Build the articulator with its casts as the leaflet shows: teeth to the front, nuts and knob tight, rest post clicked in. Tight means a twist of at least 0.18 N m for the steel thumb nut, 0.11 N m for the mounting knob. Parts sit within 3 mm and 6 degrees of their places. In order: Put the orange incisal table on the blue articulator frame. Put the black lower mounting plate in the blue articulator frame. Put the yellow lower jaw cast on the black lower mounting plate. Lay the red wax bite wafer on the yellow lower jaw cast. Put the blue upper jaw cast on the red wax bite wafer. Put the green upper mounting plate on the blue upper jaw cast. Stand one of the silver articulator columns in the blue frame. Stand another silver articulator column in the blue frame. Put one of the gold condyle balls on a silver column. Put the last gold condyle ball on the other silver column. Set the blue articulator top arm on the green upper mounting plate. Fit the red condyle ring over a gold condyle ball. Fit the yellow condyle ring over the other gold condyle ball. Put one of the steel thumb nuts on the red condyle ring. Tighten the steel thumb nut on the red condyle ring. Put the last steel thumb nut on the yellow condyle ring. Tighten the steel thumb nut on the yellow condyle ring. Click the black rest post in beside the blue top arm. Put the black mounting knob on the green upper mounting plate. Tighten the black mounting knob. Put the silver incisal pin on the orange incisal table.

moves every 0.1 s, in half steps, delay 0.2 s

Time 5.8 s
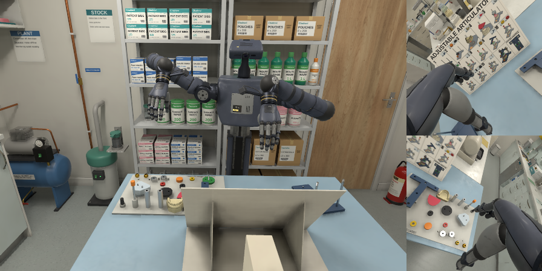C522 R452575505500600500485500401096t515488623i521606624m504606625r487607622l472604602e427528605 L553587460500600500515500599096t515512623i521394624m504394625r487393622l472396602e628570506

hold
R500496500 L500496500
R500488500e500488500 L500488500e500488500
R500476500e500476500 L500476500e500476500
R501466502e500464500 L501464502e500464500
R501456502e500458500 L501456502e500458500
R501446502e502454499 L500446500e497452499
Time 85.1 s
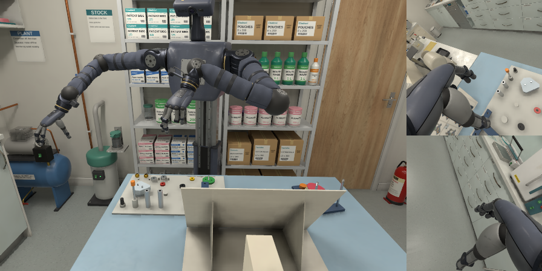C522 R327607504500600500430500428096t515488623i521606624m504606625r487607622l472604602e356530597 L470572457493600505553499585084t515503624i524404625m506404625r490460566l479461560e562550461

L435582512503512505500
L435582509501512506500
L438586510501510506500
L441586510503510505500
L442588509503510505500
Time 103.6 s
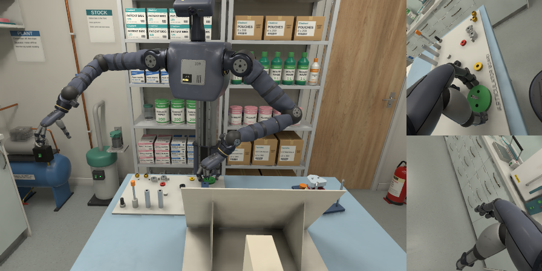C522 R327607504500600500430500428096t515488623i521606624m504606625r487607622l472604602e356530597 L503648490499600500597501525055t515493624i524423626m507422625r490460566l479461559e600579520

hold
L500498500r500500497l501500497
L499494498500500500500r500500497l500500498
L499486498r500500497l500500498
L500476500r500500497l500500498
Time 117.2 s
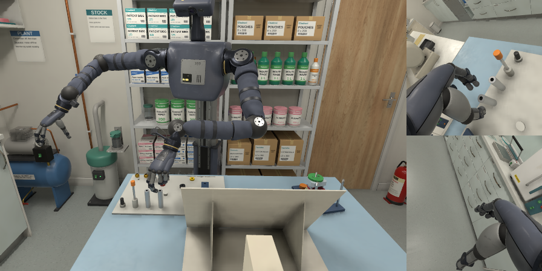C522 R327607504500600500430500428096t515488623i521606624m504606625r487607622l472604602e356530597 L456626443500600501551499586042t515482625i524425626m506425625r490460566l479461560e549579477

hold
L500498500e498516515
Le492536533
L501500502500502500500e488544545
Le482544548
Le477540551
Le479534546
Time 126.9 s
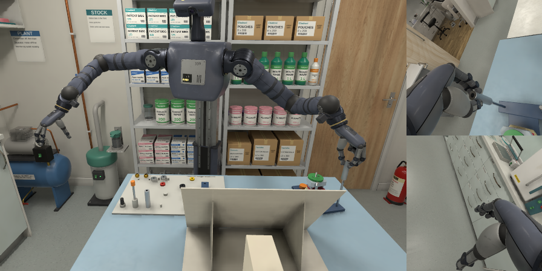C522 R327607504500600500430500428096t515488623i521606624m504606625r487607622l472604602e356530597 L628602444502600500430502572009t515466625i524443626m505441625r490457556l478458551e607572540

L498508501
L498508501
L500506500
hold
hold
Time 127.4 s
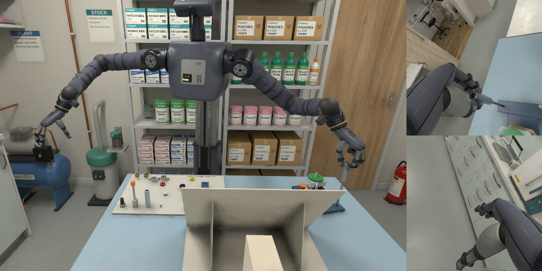C522 R327607504500600500430500428096t515488623i521606624m504606625r487607622l472604602e356530597 L628604444502600500430502572009t515466625i524443626m505441625r490457556l478458551e607573541

hold
L500510500
L500522500
L500540500
L500554500
L501562502e490512506
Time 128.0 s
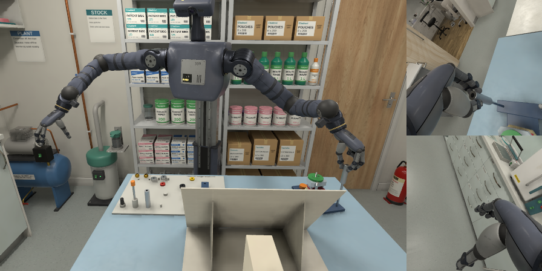C522 R327607504500600500430500428096t515488623i521606624m504606625r487607622l472604602e356530597 L628606444502600500430502572009t515466625i524443626m505441625r490457556l478458551e606574541

L498562501
L498556501
L500550500
L500544500
L498536501
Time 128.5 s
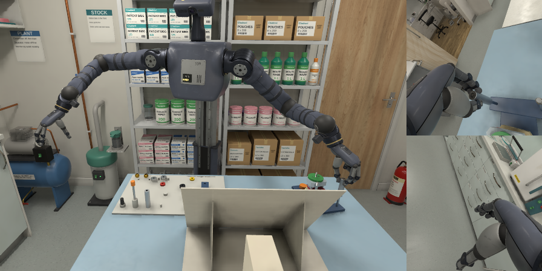C522 R327607504500600500430500428096t515488623i521606624m504606625r487607622l472604602e356530597 L628620444502600500430502572009t515466624i524443626m505441625r490457556l478458551e603578542

L499530503
L500524500
L500518500
L500512500
hold
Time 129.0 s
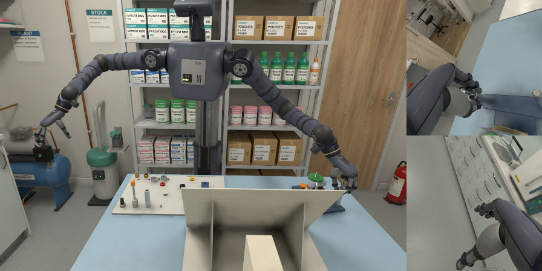C522 R327607504500600500430500428096t515488623i521606624m504606625r487607622l472604602e356530597 L628631444502600500430502572009t515466625i524443626m505441625r490457556l478458551e600581542

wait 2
Lt500493498i499504499m500503499
L500498500t500499500i500500501m500501500
L498496501t500501500i500499500m500499500
L498492501t500503500i500498500m500497500
L497480499t500504499i500496499m500496499
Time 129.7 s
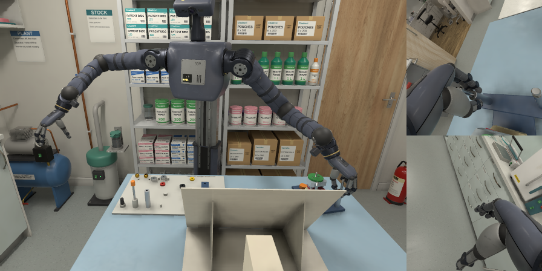C522 R327607504500600500430500428096t515488623i521606624m504606625r487607622l472604602e356530597 L628633444502600500430502572011t514467625i524442627m505440626r490457556l478458551e600581542

L493464497500502500500t500507499i500490499m500492499r500501502l500501501
L480446491500506500500t501513500i500484499m500486500r500503503l501502505e517482497
L463434485500508500500m501489500r500502506l500501504e521478492
L442434477500514500500i500493500m501495500r500501504l501502504e516482483
L421438471503520501500t500502500l500501504
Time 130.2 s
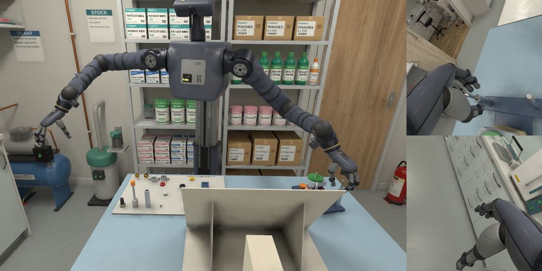C522 R327607504500600500430500428096t515488623i521606624m504606625r487607622l472604602e356530597 L625623442502600499432502574035t515478624i524428625m505427625r490459558l478460554e602579542

L408448467503522501500r500500502l501500504
L402458466500524500500r500500502
L399468468498524501500r500500502
L397474469499526503500r500500502l500500501
L395478473501526502500r500500502e503492451
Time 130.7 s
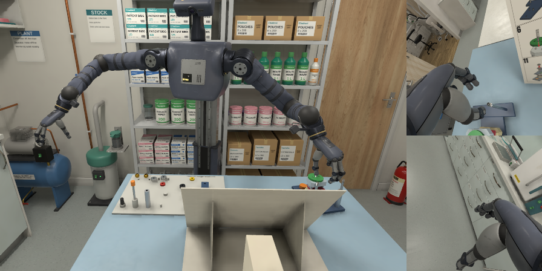C522 R327607504500600500430500428096t515488623i521606624m504606625r487607622l472604602e356530597 L605610436503600500445502584042t515482624i524424625m506424625r490460563l479461559e604576535

L393482474501526502500r500500502
L392488477501526502500
L391490479501526502500
L390492480498528501500
L389494483499528503500
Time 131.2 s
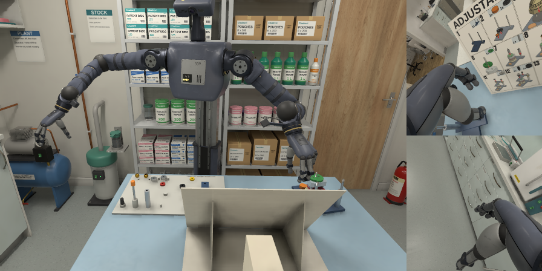C522 R327607504500600500430500428096t515488623i521606624m504606625r487607622l472604602e356530597 L573605428502600500469501595042t515482624i524424625m506424625r490460566l479461560e604575522

L389498488501528502500
L389500490501528502500
L388502493499528503500
L389502495499526503500
L390504499500526500500
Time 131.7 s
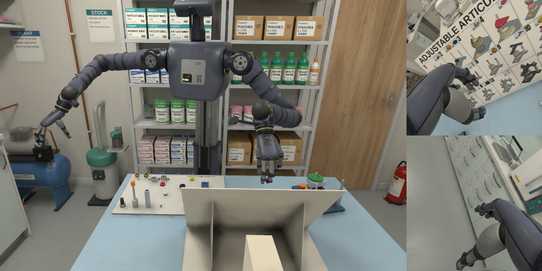C522 R327607504500600500430500428096t515488623i521606624m504606625r487607622l472604602e356530597 L544604425501600500494500600042t515482624i524424625m506424625r490460566l479461560e595579508

L389506502500528500500
L388508505501528502500
L390510508499528503500
L390512511499528503500
L391514513501526502500
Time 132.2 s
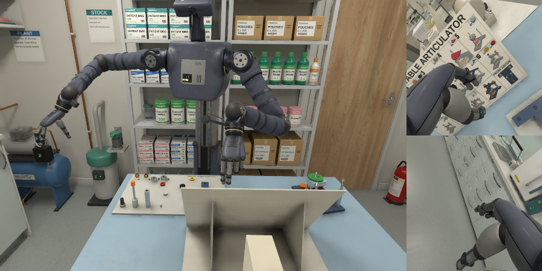C522 R327607504500600500430500428096t515488623i521606624m504606625r487607622l472604602e356530597 L517605425501600500516500599042t515482624i524424625m506424625r490460566l479461560e579585497

L391514517500526500500
L392516519500528500500
L391520522501528502500
L393522525499526503500
L395524527499526503500
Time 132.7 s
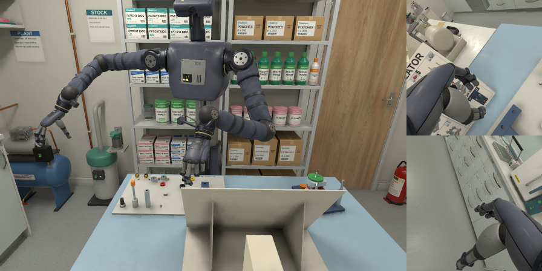C522 R327607504500600500430500428096t515488623i521606624m504606625r487607622l472604602e356530597 L485610430501600500543500590042t515482624i524424625m506424625r490460566l479461560e562589491

L398526529500526500500
L399528531500524500500e439500492
L400534532499524503500e441500496
L413538530499522503500
L429540526500518500500
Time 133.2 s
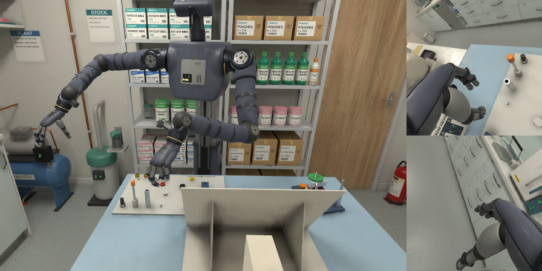C522 R327607504500600500430500428096t515488623i521606624m504606625r487607622l472604602e356530597 L457617437501600500563500578042t515482624i524424625m506424625r490460566l479461560e544590488

L457534517500512500500
L478528511
L493518504
hold
hold
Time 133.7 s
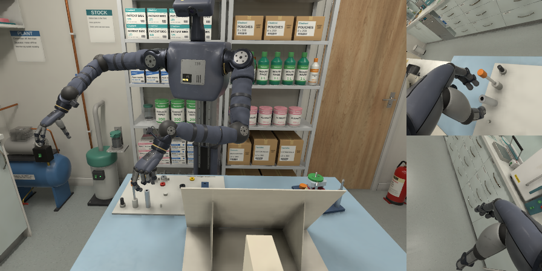C522 R327607504500600500430500428096t515488623i521606624m504606625r487607622l472604602e356530597 L443626443501600500572499570042t515482624i524424625m506424625r490460566l479461560e534591489

hold
hold
hold
L503500498
hold
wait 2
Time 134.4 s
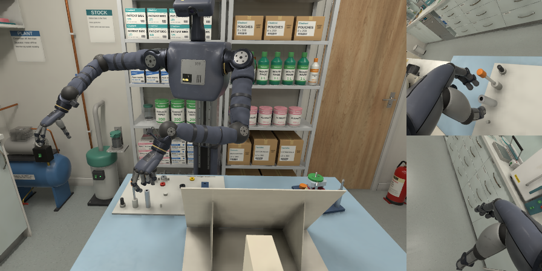C522 R327607504500600500430500428096t515488623i521606624m504606625r487607622l472604602e356530597 L444626442500600500571500570042t515482624i524424625m506424625r490460566l479461560e534591490

L501510502t500495500i500505500m500504500
L501522502
L501530502500502500500t500495500i500505500m500504500
L501528502t500496500i500505500m500504500
L501522502t500496500i500505500m500504500
L500516500t500496500i500505500m500504500
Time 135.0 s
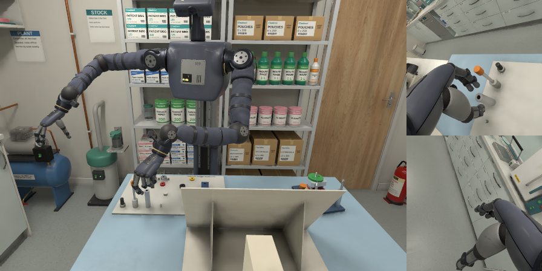C522 R327607504500600500430500428096t515488623i521606624m504606625r487607622l472604602e356530597 L444629442500600500571500570034t515478624i524429625m506428625r490460566l479461560e534592491

L500508500499500503500t500496500i500505500m500504500
L500504500t500495500i500505500m500504500
L502502499t500495500i500505500m500504500
Lt500496500i500505500m500504500
Lt500495500i500505500m500504500
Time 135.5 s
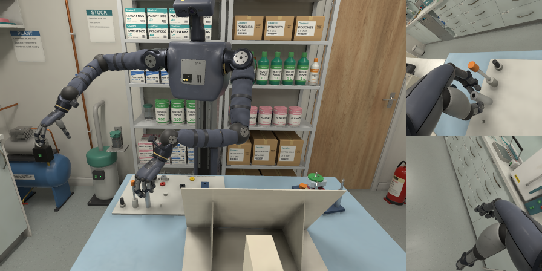C522 R327607504500600500430500428096t515488623i521606624m504606625r487607622l472604602e356530597 L444634443499600500572500569021t515472625i524437625m506434625r490460566l479461560e535593492

Lt500495500i500505500m500504500
Lt500500499i499500499m500505500
Lt500495498i499503499m500501499
L500496500t501488496i499505498m500503498r500500498l500500498
L500492500t501485496i499506498m500504498r500500497l501500497
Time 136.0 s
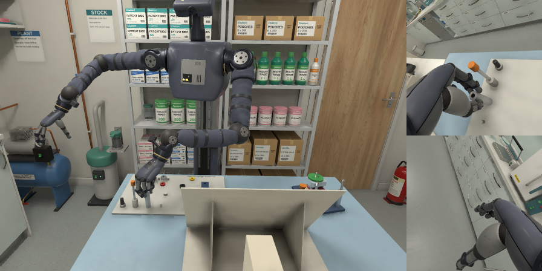C522 R327607504500600500430500428096t515488623i521606624m504606625r487607622l472604602e356530597 L444634443499600500572501569012t515468625i524442626m506440626r490460566l479461560e535593492

L500482500t501489497m500504498r500500497
L501474502m500505498r500500497l501499497
L500464500r500500497
L500458500t501490497r500500497l500500498
L500464500t501489497r500500497l500500498
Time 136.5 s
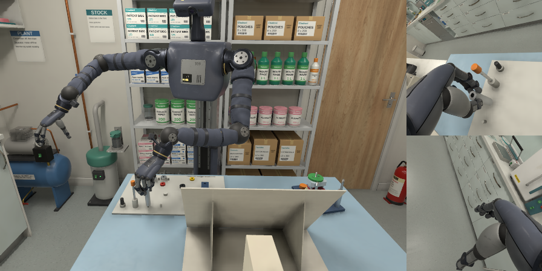C522 R327607504500600500430500428096t515488623i521606624m504606625r487607622l472604602e356530597 L444631443499600500572501569010t515466624i524443625m506439625r490460562l479460556e535592491

L500478500l500500498
Lm500506497r500499497l500499498
Ll500499498
Lt501488496
Lr500499499l500499499
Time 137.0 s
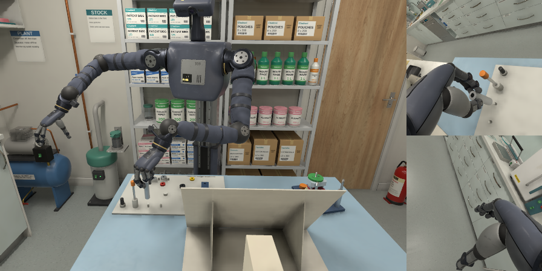C522 R327607504500600500430500428096t515488623i521606624m504606625r487607622l472604602e356530597 L444624442499600500572501570010t515466624i524443625m506439625r490460559l479460553e535591489

L503496501t501487496i499506498
L507484496500498500500m499507497r499498499
L516472488500494500500i498506498
L534462475500486500500t501487496
L554458462500480500500
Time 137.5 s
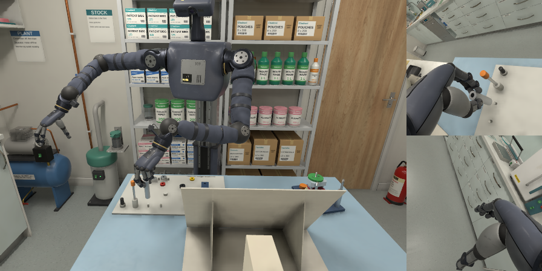C522 R327607504500600500430500428096t515488623i521606624m504606625r487607622l472604602e356530597 L444622442499600500572501570009t515466624i524443625m506439625r490458556l478458551e535591489

L573458451500474500500t501487496
L584458446502470499500
L592462447501466497500e543488486
L594466450499466498500
L597470452500464500500
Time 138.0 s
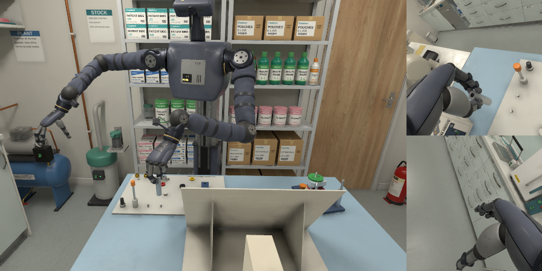C522 R327607504500600500430500428096t515488623i521606624m504606625r487607622l472604602e356530597 L459612432499600500557500582009t515465624i524444625m506439625r490457556l478458551e542589486

L601472458500464500500
L604472463499464498500
L605474469501464497500
L605476473502462499500
L606478478500462500500
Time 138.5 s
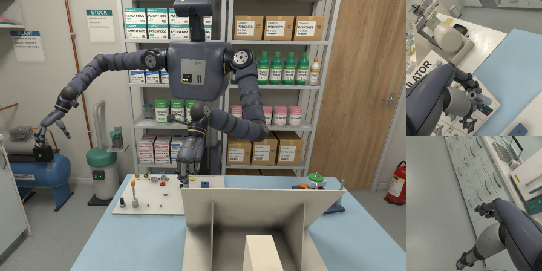C522 R327607504500600500430500428096t515488623i521606624m504606625r487607622l472604602e356530597 L485604419499600499527501596009t515465624i524443625m506439625r490457556l478458551e554587485

L610480485499462498500
L610480489499464498500e553488510
L610482496502464499500
L610482501502462499500
L610484508500462500500
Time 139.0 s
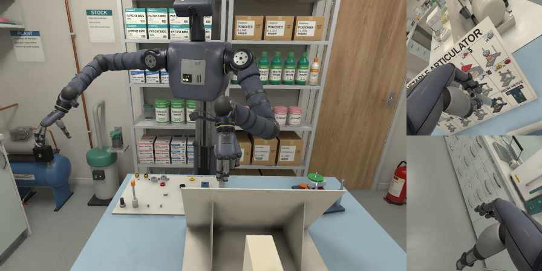C522 R327607504500600500430500428096t515488623i521606624m504606625r487607622l472604602e356530597 L511598414500600499496501600009t515465624i524443625m506439625r490457556l478458551e566585488

L611486512499464498500
L611488517501466497500
L611488521502464499500
L607490526500464500500
L608494531499466498500
